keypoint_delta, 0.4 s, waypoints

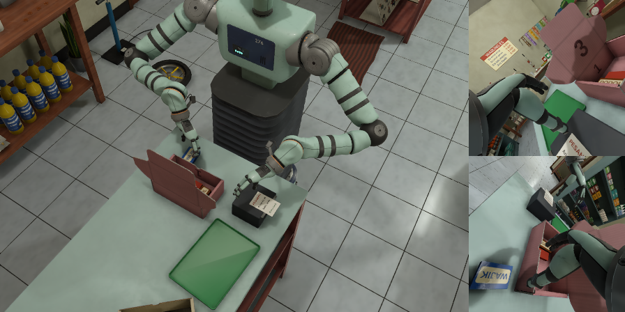R -141 1252 964, -12 99 -7, 58 1 -82, 70, tips 12 -2 105, 17 81 105, 3 80 105. L 56 1226 766, -37 90 -21, 71 42 56, 75, tips 13 4 105, 18 -83 106, 3 -83 106. Base. Camera 2180, 1 80 59, 100 -2 0

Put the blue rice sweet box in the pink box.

R497501546476494461519502520i500500500m500501500 L500500500497498497503502503t500500500i500501500m500500500 B500500500
